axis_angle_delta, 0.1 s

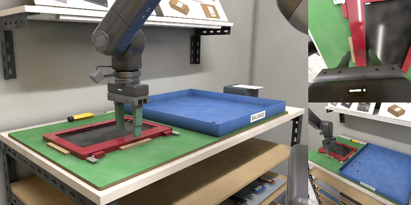R 552 -108 846, -1 0 -100, 94 -35 0, 56. Base. Camera 179 532 1064, 42 -89 -20, -91 -42 0

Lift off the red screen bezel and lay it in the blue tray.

position: 0.0 -0.1 -0.6
base: 0.0 0.0 0.0
